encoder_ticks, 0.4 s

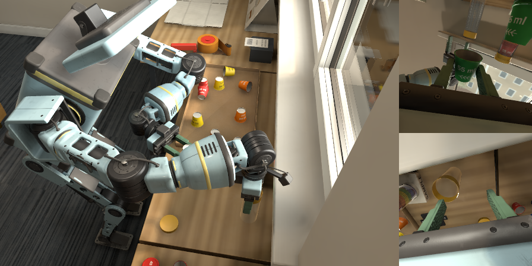R joints 133 32 -92 56 96 -98 24, 658 -302 172, -1 1 -100, 0 -100 -1, 78. L joints 110 -2 -105 117 -16 -94 -83, 448 -159 160, 89 -47 -1, 47 89 -1, 42. Torso joints 331. Base. Camera 614 -846 1002, -12 67 -73, 98 17 0
3556,2410,1001,2686,3140,934,2326,78,3304,2026,857,3382,1868,980,1108,42,331,0,0,2048

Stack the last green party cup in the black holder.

3556,2410,1001,2687,3140,934,2326,78,3279,2010,826,3356,1831,977,1124,42,332,0,0,2048
